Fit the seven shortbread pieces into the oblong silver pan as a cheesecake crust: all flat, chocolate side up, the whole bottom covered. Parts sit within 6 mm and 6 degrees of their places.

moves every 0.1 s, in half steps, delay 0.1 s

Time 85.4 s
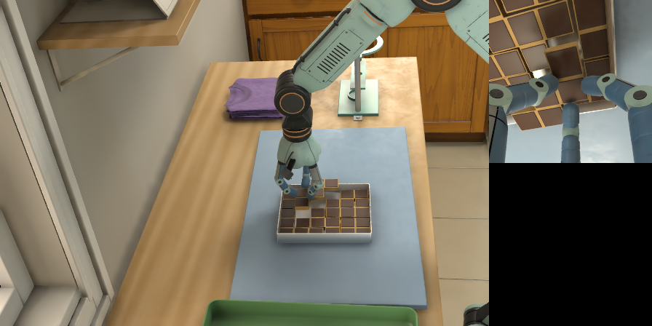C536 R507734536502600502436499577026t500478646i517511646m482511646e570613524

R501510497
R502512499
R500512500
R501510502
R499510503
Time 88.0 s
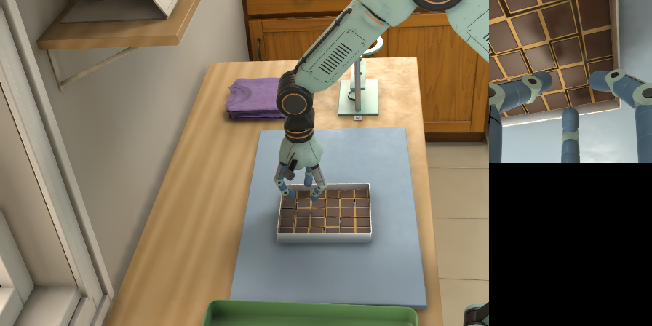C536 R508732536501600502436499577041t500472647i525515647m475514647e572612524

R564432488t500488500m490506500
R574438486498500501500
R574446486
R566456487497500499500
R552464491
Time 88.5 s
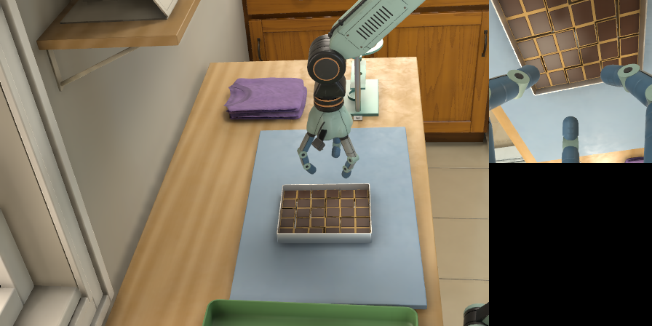C536 R525714533500600501436499577066t500459647i536521647m465521647e593598520

R538474492
R526484494
R512492498
hold
hold
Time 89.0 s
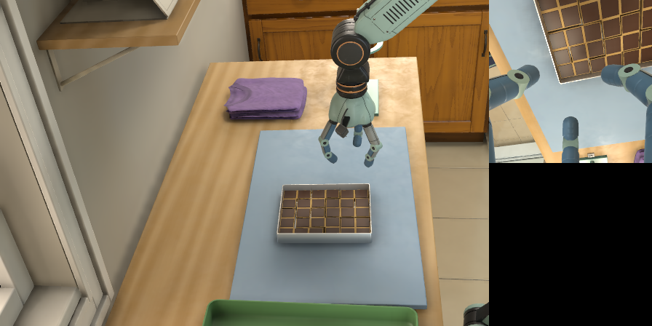C536 R534708531500600500436500577066t500459647i536521647m464521647e603594519

hold
hold
hold
hold
hold
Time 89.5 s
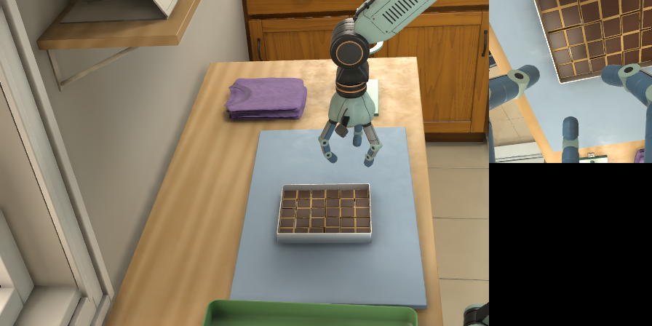C536 R534708531500600500436500577066t500459647i536521647m464521647e603594519

hold
hold
hold
hold
hold
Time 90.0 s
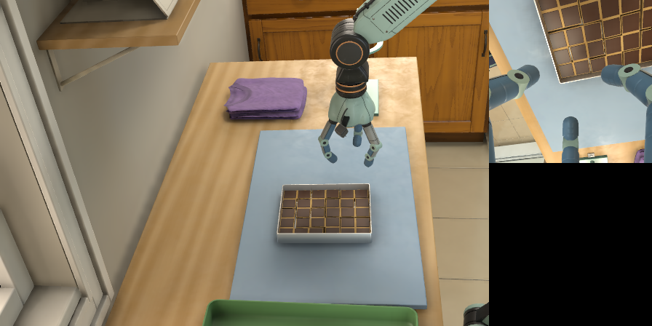C536 R534708531500600500436500577066t500459647i536521647m464521647e603594519

done
